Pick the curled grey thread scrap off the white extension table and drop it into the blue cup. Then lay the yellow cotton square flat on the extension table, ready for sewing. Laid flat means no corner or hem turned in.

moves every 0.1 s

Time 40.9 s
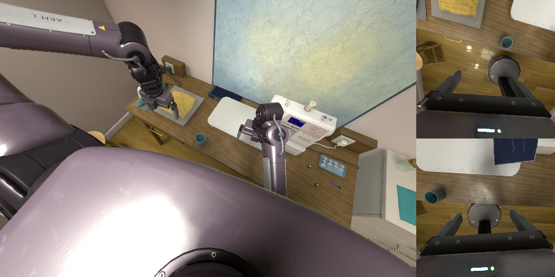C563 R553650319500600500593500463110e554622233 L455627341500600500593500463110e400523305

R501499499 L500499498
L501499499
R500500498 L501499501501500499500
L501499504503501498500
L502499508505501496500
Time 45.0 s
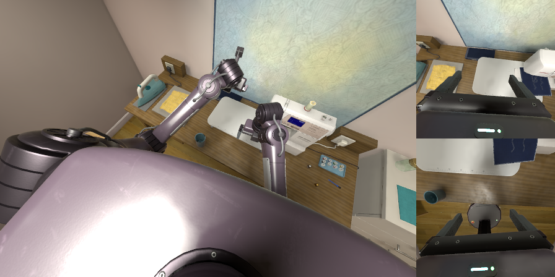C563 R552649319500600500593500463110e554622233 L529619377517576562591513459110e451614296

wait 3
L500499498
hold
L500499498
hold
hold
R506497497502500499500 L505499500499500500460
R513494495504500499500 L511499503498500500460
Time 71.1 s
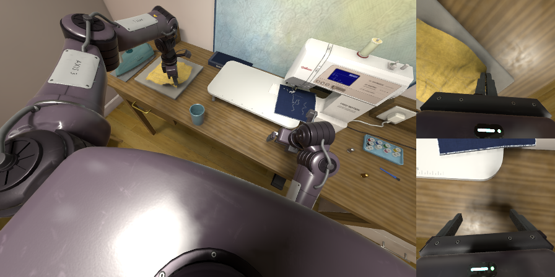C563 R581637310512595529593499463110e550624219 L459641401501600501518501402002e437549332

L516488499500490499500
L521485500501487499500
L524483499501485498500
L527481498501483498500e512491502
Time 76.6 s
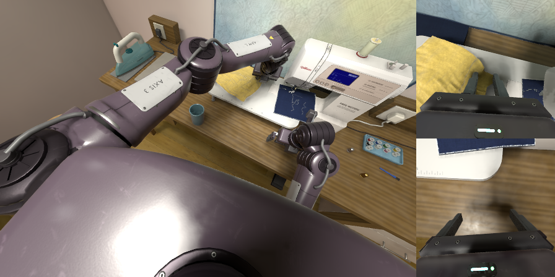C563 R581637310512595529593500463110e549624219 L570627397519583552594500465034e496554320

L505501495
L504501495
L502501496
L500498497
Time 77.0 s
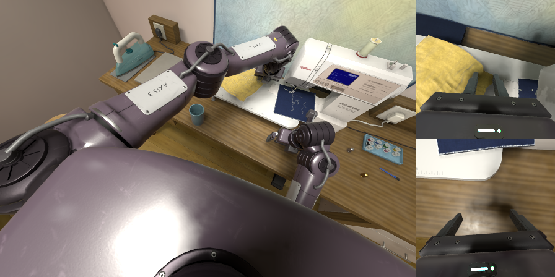C563 R581637310512595529593500463110e549624219 L573627396519583552594500465034e500555317

L498494496
L495489494499500501500
L490485491497500501466
L484486485494500502500
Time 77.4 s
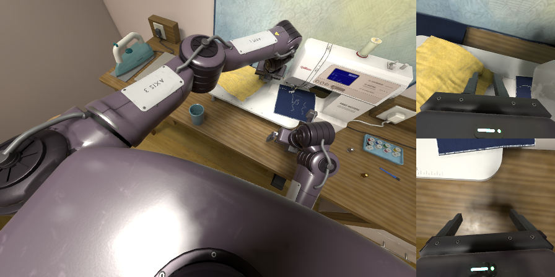C563 R581637310512595529593500463110e549624219 L571624393518585550594500465034e496551320

L478489479491500503500
L474494474487500505500
L470498470485500506500e488490507
L469500468484500506500
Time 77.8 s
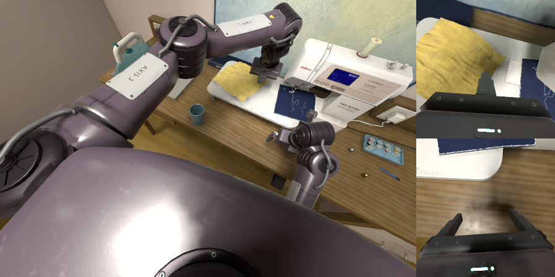C563 R581637310512595529593500463110e549624219 L561621383512593534594500465000e488546325

L468500469483500506500
L469501470484500506500e490491504
L471503471486500506500e491487503
L474505474488500505500e492492503
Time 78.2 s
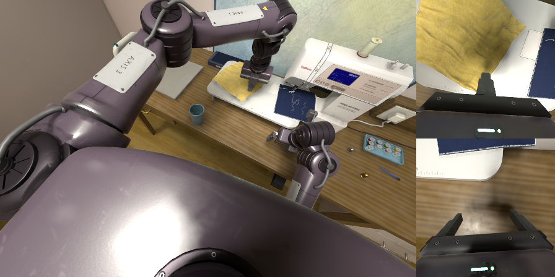C563 R581637310512595529593500463110e549624219 L549621370504599512594500465000e481542328

L479506478490500504500e495497502
L485505485493500503500e496498501
L491504491495500502500e499500500
L495502495e502500499
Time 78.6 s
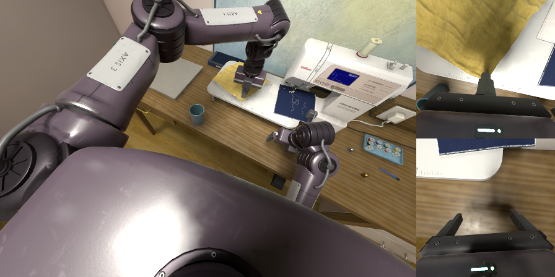C563 R581637310512595529593500463110e549623219 L542624364500600502594500465000e478541329

hold
hold
hold
hold
hold
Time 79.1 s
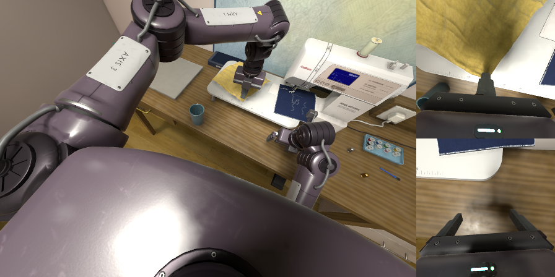C563 R581637310512595529593500463110e549624219 L542624363500600500594500465000e478540329

hold
L500500499
hold
hold
hold
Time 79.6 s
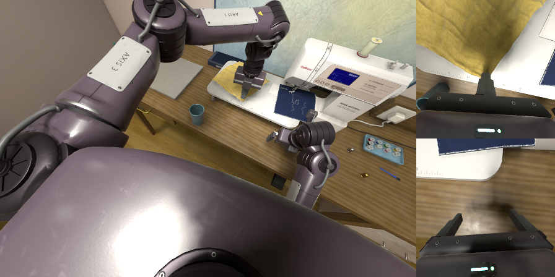C563 R581637310512595529593500463110e549624219 L542624363499600500594500465000e479540329

L501502503
L503506506
L503509505e510502496
L502509503e509500496
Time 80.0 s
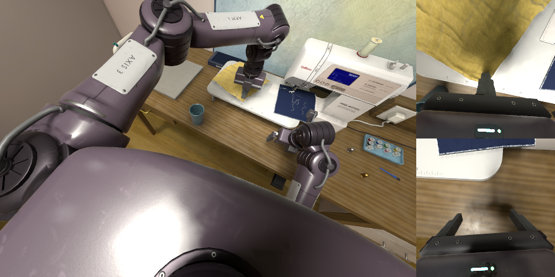C563 R581637310512595529593500463110e549624219 L543627365500600500594500465000e482541328

L500505501e507501497
L499504499e505502498
L500502498500499500500e502499499
L501501496500498500500e504500498
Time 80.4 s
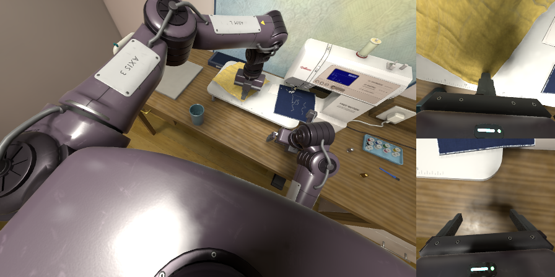C563 R581637310512595529593500463110e549624219 L544629366500600500594500465000e483541327

L503501494500497500500e504500498
L504501492500496500500
L504501491500495500500
L504501491500495500500
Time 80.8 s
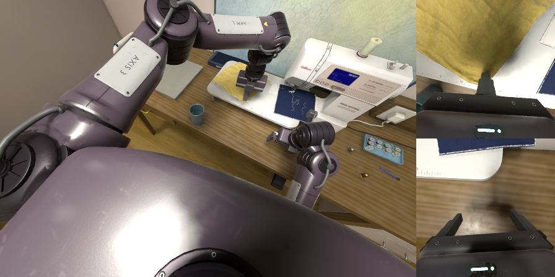C563 R581637310512595529593500463110e549624219 L546629364500600500596500471000e484540327

L503501492500497500500
L503501494500498500500
L501498496
L500493497
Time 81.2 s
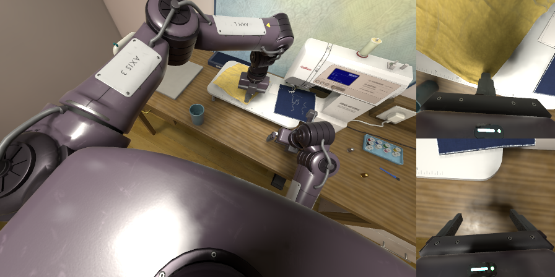C563 R581637310512595529593500463110e549624219 L547629361499600500597501475000e484540327

L498484497501500499500
L496476495503500499540e489483502
L493469490506500498540e479476504
L491465485510500497540e472475505
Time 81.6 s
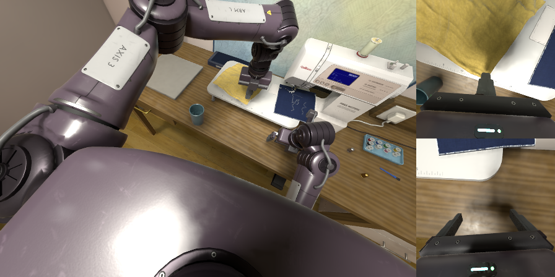C563 R581637310512595529593500463110e549624218 L546619359501600505597500474000e478533328

L490465482512499496540e471476503
L490468482511500496540e476473498
L492476486508500498540e485476495
L495486491505500499540
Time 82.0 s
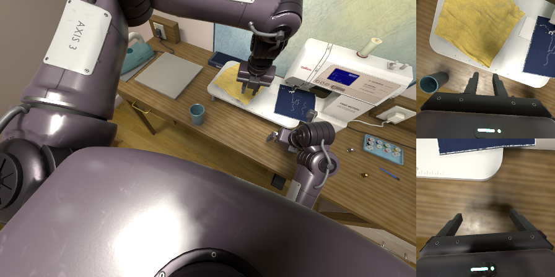C563 R581637310512595529593500463110e549624219 L542606353506597522597499475039e467521328

L497494496502500499540
L499498499501500500527
hold
hold
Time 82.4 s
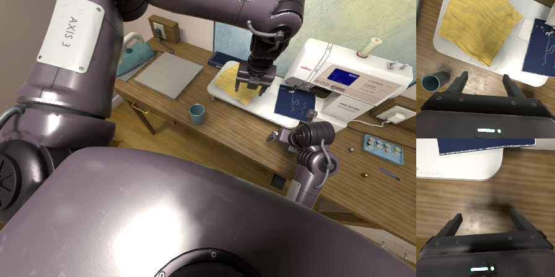C563 R581637310512595529593500463110e549624219 L542604352507597524597500475080e466520327

hold
hold
hold
hold
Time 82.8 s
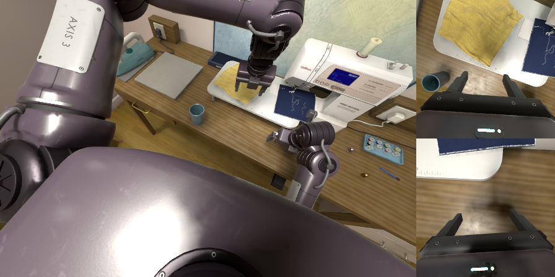C563 R581637310512595529593500463110e549624219 L541604352507597524597500475080e466520327

hold
hold
hold
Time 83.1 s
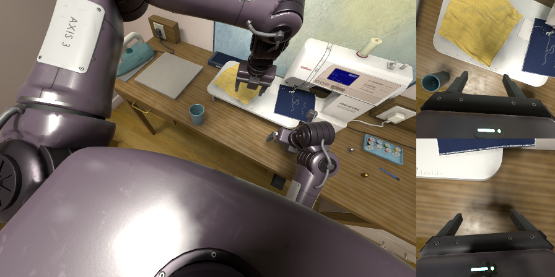C563 R581637310512595529593500463110e549624219 L541604352506597524597500475080e466520327

hold
hold
hold
hold
hold
L499499499
done
